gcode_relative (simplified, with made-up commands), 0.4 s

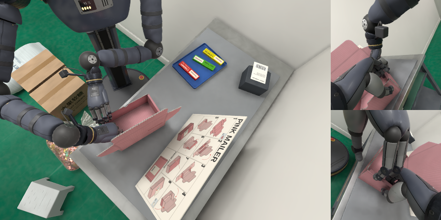R 517 -149 906, 14 -4 -99, -8 100 -6, 4, tips 17 40 122, 21 58 123, 4 59 124, -13 60 121, -27 59 109. L 426 -157 950, 40 -9 -91, -89 21 -41, 45, tips 15 -17 124, 21 -77 125, 4 -77 125, -13 -78 121, -28 -80 109. Camera 716 -47 1617, -28 21 -94, 44 90 7

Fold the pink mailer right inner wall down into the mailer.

T1 G91 G1 X0.0 Y0.0 Z0.0 A0.0 B0.0 C0.0 S0.4
T2 G91 G1 X0.9 Y1.2 Z-0.3 A0.0 B0.0 C0.0 S45.1
